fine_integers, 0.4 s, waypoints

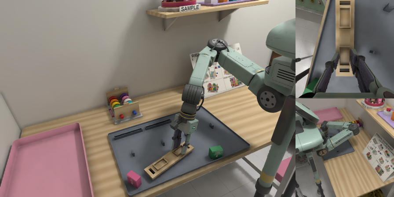R 360 364 52, -5 25 -97, 98 20 0, 32. Base. Camera -145 722 668, 79 -35 -51, -44 -89 -7
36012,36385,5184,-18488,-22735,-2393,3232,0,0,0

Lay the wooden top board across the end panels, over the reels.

40388,37423,9547,-20759,-20898,-2687,2304,-7,-2,2
